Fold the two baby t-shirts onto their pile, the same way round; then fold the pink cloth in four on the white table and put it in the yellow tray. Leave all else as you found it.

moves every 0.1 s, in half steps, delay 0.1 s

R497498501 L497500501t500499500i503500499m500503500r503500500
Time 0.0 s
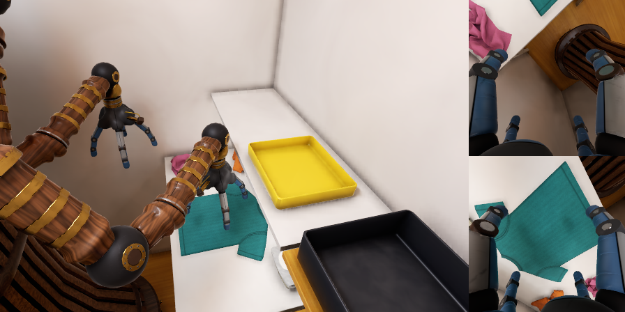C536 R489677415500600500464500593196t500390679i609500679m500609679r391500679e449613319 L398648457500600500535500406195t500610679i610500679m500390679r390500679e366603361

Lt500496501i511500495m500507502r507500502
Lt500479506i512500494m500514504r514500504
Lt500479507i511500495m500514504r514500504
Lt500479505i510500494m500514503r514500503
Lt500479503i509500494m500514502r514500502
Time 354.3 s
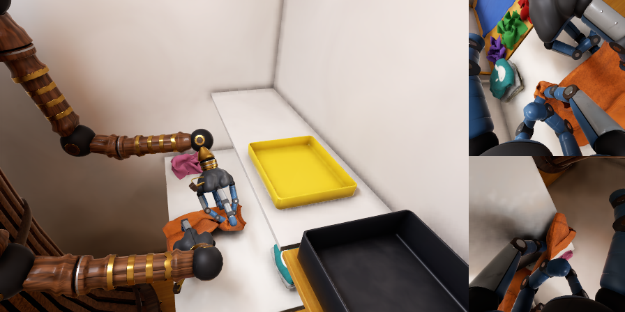C536 R465698384470569565471428563046t500488676i640500661m500554679r525500614e386629319 L497680398531577444408511464000t500506676i639500661m500486680r526500613e371627435

R475498493500504500500
R475500491
R476500489502502501500
R481498489502502501500
R484498491502502501500
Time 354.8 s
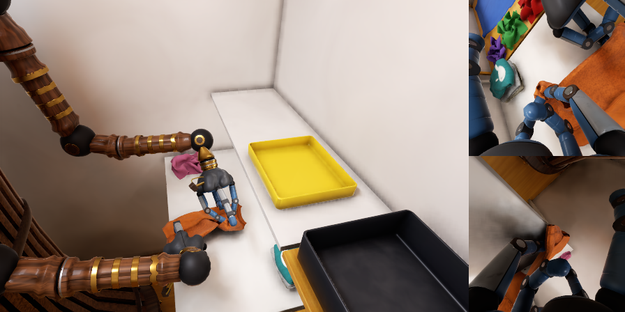C536 R459698382472569567473428564046t500488676i640500661m500554679r525500614e378629318 L497679398531577444408511464000t500506676i639500661m500486680r526500613e371627435

R487500494502502501500
R491500496
hold
hold
hold
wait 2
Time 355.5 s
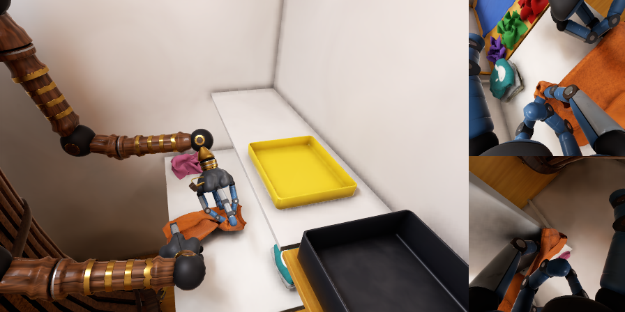C536 R458698381472568567474427563046t500488676i640500661m500554679r525500614e376628318 L497680398531577444408511464000t500506676i639500661m500486680r526500613e371627435

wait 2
R494496493502500501500
R492494488505500502500
R493494486507500503500
R493494486505500502500
R495496491504500502500
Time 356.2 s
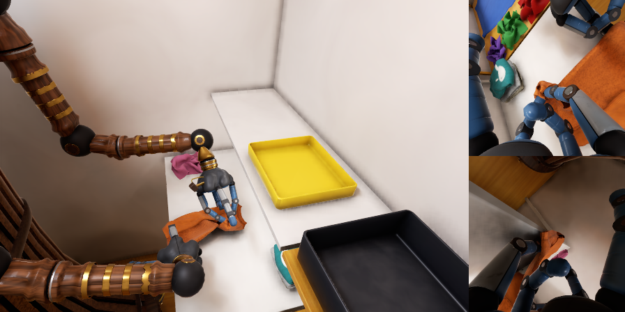C536 R456697378471565570476424560046t500488676i640500661m500554679r525500614e376628318 L497680398531577444408511464000t500506676i639500661m500486680r526500613e371627435

hold
R498498499
hold
Rt500509499m500493501
Rt500509498m500495501
Rm500495502
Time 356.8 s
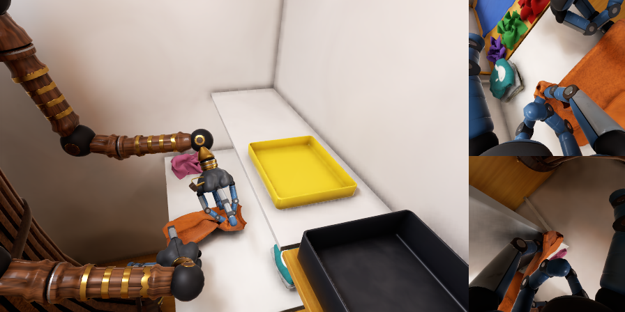C536 R456697378470564571476423560043t500490676i640500661m500553679r525500614e376628318 L497680398531577444408511464000t500506676i639500661m500486680r526500613e371627435

Rt500501500m500495502
Rt500501500m500495502
Rm500494502
Rm500494501
Rm500494501
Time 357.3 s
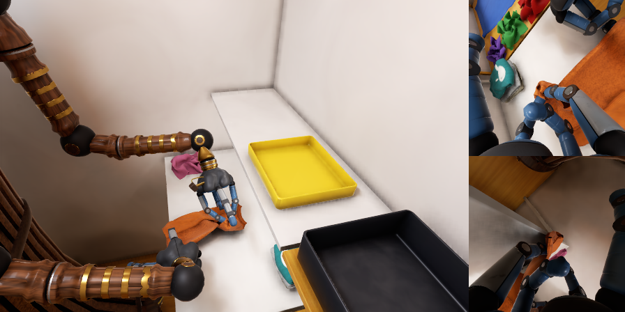C536 R456697378470564571476423560027t500497675i640500661m500544683r525500614e376628318 L497680398531577444408511464000t500506676i639500661m500486680r526500613e371627435

Rm500494501
Rm500494501
Rm500494501
Rm500494501
Rm500493500
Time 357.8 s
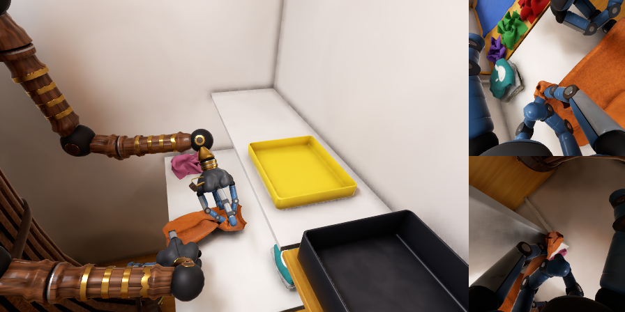C536 R456697378470564571476423560019t500497675i640500661m500536685r525500614e376628318 L497680398531577444408511464000t500506676i639500661m500486680r526500613e371627435

Rm500491499
Rm500490498
Rm500489497
Rm500489496
Rm500489496
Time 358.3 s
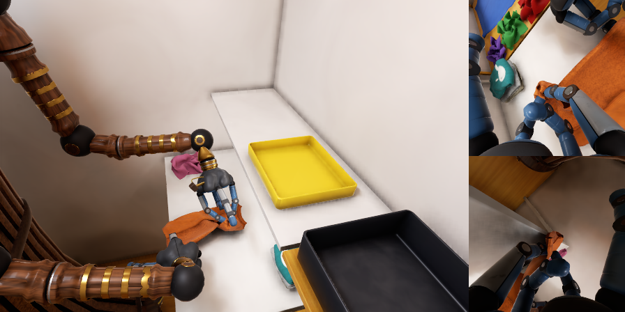C536 R456697378470564571476423560005t500497675i640500661m500522683r525500614e376628318 L497680398531577444408511464000t500506676i639500661m500486680r526500613e371627435

Rm500490496
Rm500490496
Rm500490496
Rt500500499m500490495
Rm500490495
Rm500493497
Rm500491495
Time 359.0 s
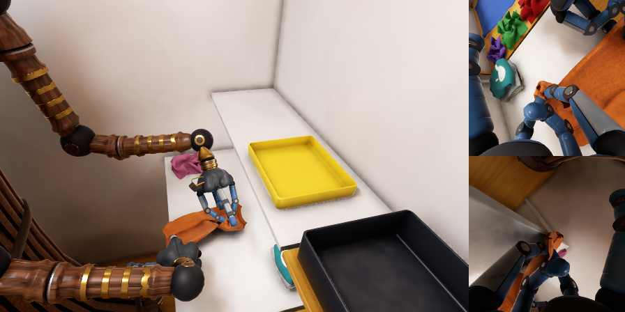C536 R456697378470564571476423560000t500495675i640500661m500514680r525500614e376628318 L497680398531577444408511464000t500506676i639500661m500486680r526500613e371627435

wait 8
R497498501497502497500
R497496503494502495500
R494494504489500495500 L496500500
R494492504485502493500 L496502500498500499500
R491490505482502492500 L496502500
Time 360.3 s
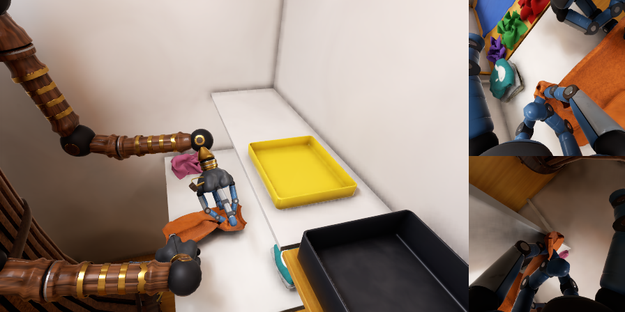C536 R456696378473569567474428564000t500495675i640500661m500514680r525500614e372628317 L497680398531576444408511464000t500506676i639500661m500486680r526500613e370627434

R489490506480502491500 L493500501498500499500
R490492507479502488500e474494504 L493500501
R490492507477504488500 L493502501498502499500
R488492508477504488500 L495504502496502498500
R490494508479504488500 L494504504
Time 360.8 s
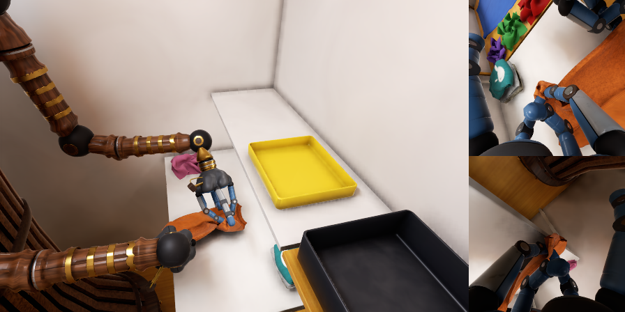C536 R454695379481582554470443577000t500495675i640500661m500514680r525500614e366626317 L496680398531575442407511464000t500506676i639500661m500486680r526500613e369627434

R488496508478504490500 L492502503497500501500
R488496508479502488500 L491502500497500501500
R488498508477502488500 L493504501498500499500
R487500509477504488500 L492504503496500498500
R487498509479504488500 L491504505
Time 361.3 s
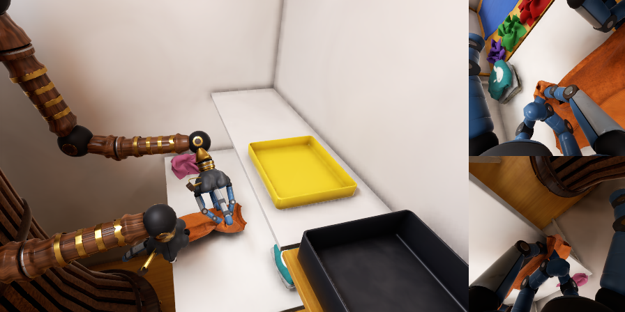C536 R452695380493594534467466588000t500495675i640500661m500514680r525500614e360625315 L494682399531574440407510464000t500506676i639500661m500486680r526500613e368627434

R487498509479504488500 L490504507498500499500
R487498509477504488500 L490504507496500498500
R484500510478504490500 L490504507
R487500509482504492500 L491504505498500499500
R490500507484504493500 L493504506498500499500
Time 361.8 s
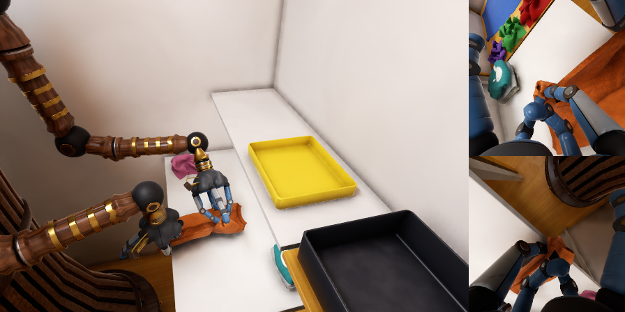C536 R449695383504599514469487594000t500495675i640500661m500514680r525500614e360625314 L492683400532572438407510464000t500506676i639500661m500486680r526500613e366627434

R491500505488504492500 L494502504498500499500
R492500503492502494500 L495500502
hold
L498500499
hold
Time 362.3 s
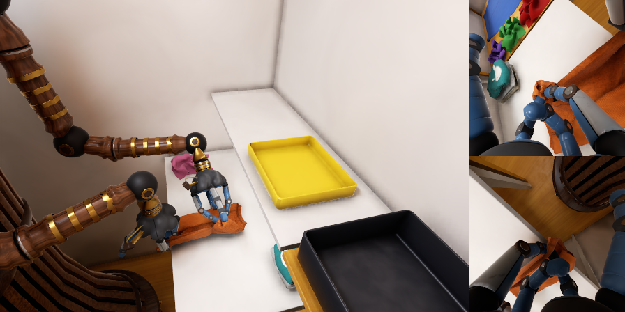C536 R447695383509599506470497595000t500495675i640500661m500514680r525500614e360625314 L491684401532571437407510464000t500506676i639500661m500486680r526500613e365628434

hold
hold
hold
hold
L497498497
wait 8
R499500502496500498500 L498500504498500499500
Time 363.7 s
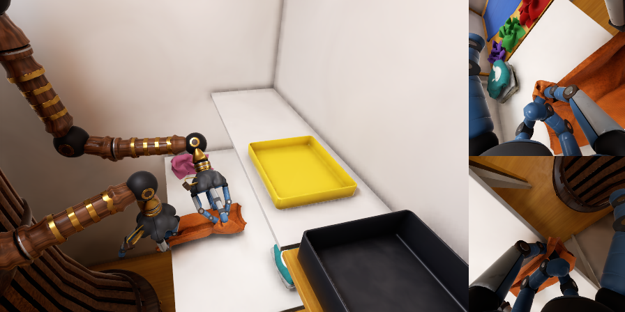C536 R447695383509599506470497595000t500495675i640500661m500514680r525500614e360625314 L491684401532571437407510464000t500506676i639500661m500486680r526500613e365628434

R498500504495500498500 L498502510496500500500
R498500505491500496500 L497502516494502499500
R497500507488502492500 L495504520494502499500
R498498510486502492500 L494506524492500499500
R498498510482500492500 L494508528492500499500
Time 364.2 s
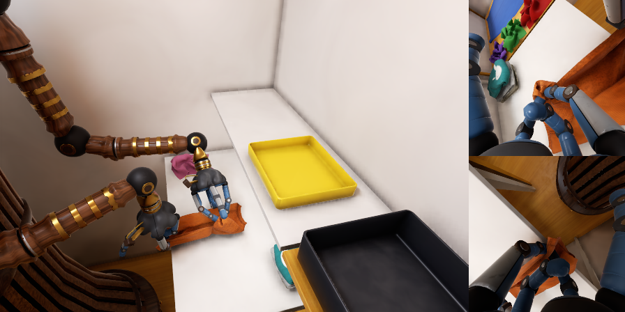C536 R447695384512599500471504596000t500495675i640500661m500513680r525500614e362625314 L491685404532568434407509464000t500506676i639500661m500486680r526500613e366627435

R500500511479500493500 L494512528492502499500
R500502511479502493500 L495510526493502497500
R500504509480502495500 L493512525493502497500
R500504509479500497500 L495512522492502499500
R500504509478500499500 L495512520492502499500
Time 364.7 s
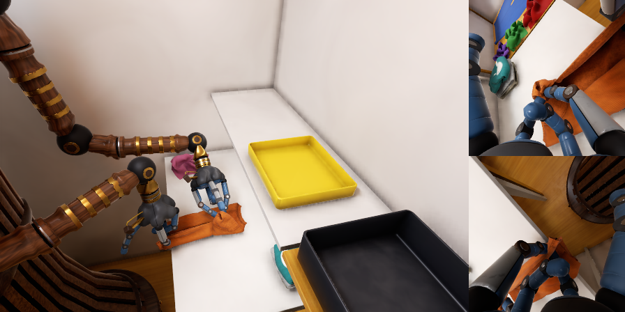C536 R448696387518596479473525593000t500495675i640500661m500513680r525500614e374628318 L489688412532562428407508465000t500506676i639500661m500486680r526500613e367627437

R499504508478502499500 L494514519495502498500
R499504506478502499500 L494516519495502498500
R499504506478502499500 L494516519494502499500
R500504509478502499500 L494516517494502499500
R500506509480502500500 L494516517496502500500
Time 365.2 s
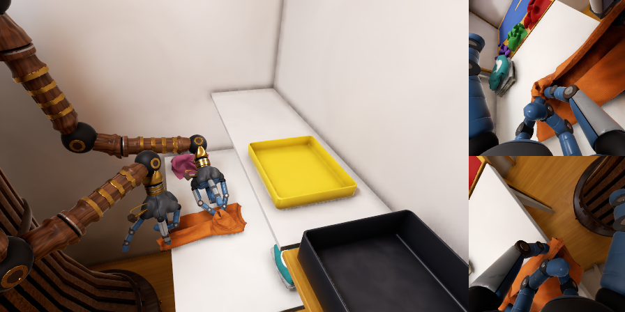C536 R448697388520589460475544586000t500494675i640500661m500513680r525500614e389629325 L488692417532556424406507466000t500506676i639500661m500486680r526500613e370626440

R499504506483502499500 L495514515496502500500
R498502504485502500500 L495512511496502500500
R499502502489502500500 L495508506498502499500
R499502502494502499500 L496506505
R497500501
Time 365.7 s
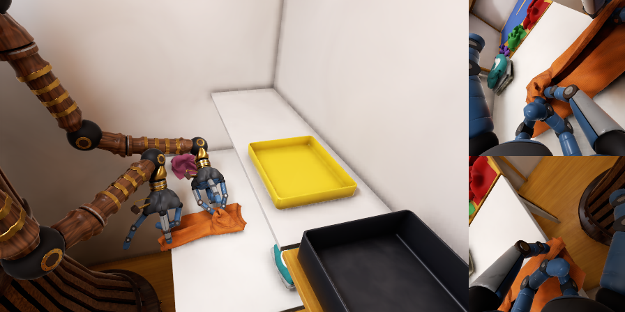C536 R448698390520582447477557579000t500494675i640500661m500513680r525500614e398628330 L487696421531553421406506467000t500506676i639500661m500486680r526500613e373626442

hold
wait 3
R499500497
hold
hold
R499498497
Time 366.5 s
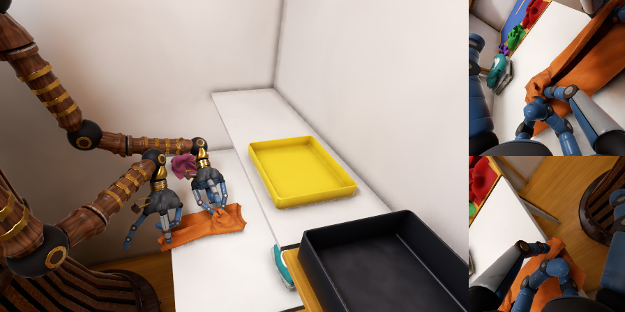C536 R448698390520582446477557579000t500494675i640500661m500513680r525500614e399628330 L487696421531553421406506467000t500506676i639500661m500486680r526500613e373626442

hold
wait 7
R496496500504498500500 L496500505
R490492502507498499500 L491502509
R491492500
L496500500
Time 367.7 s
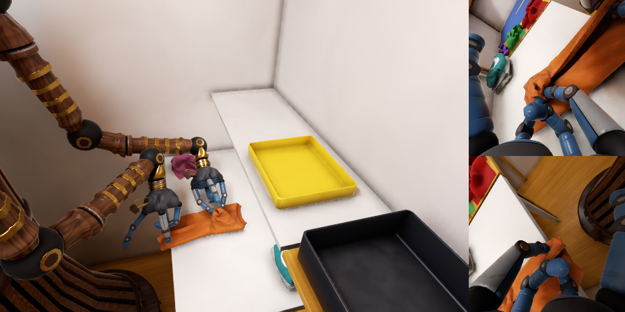C536 R447697390520584449476555580000t500494675i640500661m500513680r525500614e396628329 L486697422531553421406506467000t500506676i639500661m500486680r526500613e372626442

hold
hold
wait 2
L498498499
Rm500506501
hold
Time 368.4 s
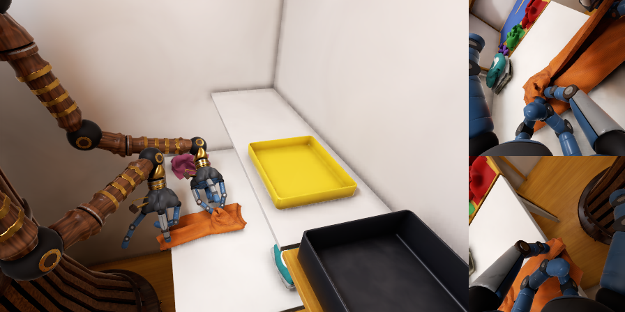C536 R447697390520584449476555580000t500494675i640500661m500513680r525500614e396628329 L486697422531553421406506467000t500506676i639500661m500486680r526500613e372626442

Rt500502499
Rm500506501
Rm500506500
Rm500506500
Rm500506500
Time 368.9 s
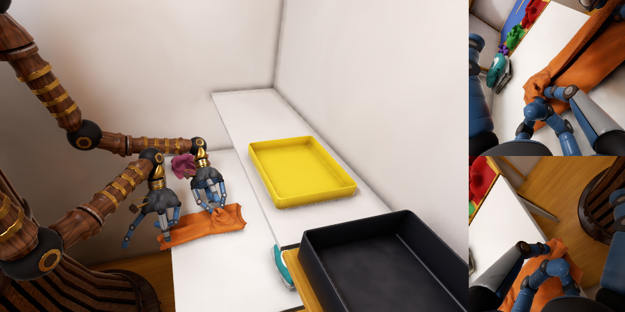C536 R447697390520584449476555580006t500497674i640500661m500523681r525500614e396628329 L486697422531553421406506467000t500506676i639500661m500486680r526500613e372626442

Rm500506500
Rm500506500
Rm500504499
Rm500501498
Rm500500499
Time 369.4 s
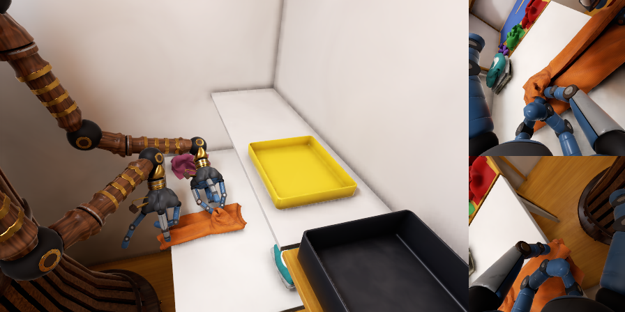C536 R447697390520584449476555580013t500497674i640500661m500530679r525500614e396628329 L486697422531553421406506467000t500506676i639500661m500486680r526500613e372626442

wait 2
Lt500510503m500494501
hold
Lt500510503m500494501
Lt500510502m500494501
Lt500510501m500494500
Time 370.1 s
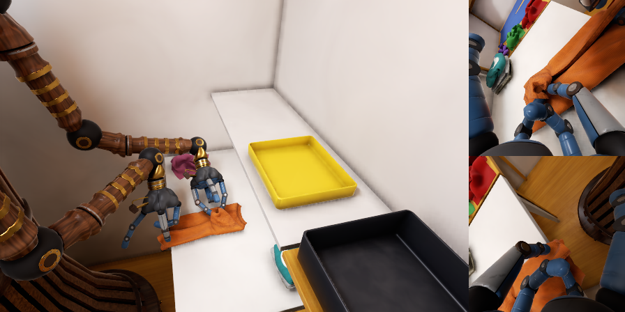C536 R447697390520584449476555580013t500497674i640500661m500529679r525500614e396628329 L486697422531553421406506467017t500517679i639500661m500481681r526500613e372626442

Lt500510501m500494500
Lt500510501m500494500
Lt500510501m500494500
Lt500508500m500494500
Lt500504499m500494500
